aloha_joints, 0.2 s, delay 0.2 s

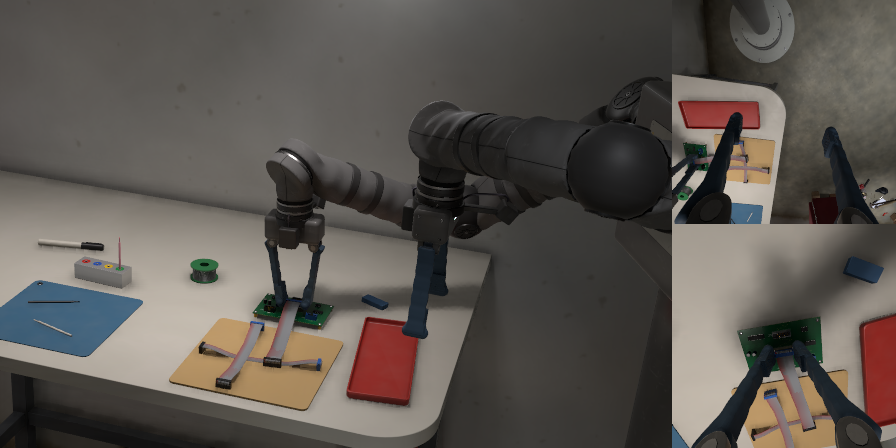R joints 44 22 -19 74 151 150 62, 604 -319 33, -5 1 -100, -93 37 5, 28. L joints 113 27 -109 110 -100 91 -154, 458 71 219, 0 0 -100, 40 92 0, 124. Camera 774 1304 859, -13 -91 -38, -99 11 7
[1.968, 0.473, -1.895, 1.914, -1.749, 1.590, -2.680, 1.00, 0.764, 0.386, -0.329, 1.287, 2.631, 2.615, 1.078, 0.23]

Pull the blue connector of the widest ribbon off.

[1.968, 0.473, -1.895, 1.913, -1.749, 1.590, -2.681, 1.00, 0.656, 0.373, -0.270, 1.477, 2.571, 2.544, 1.144, 0.01]
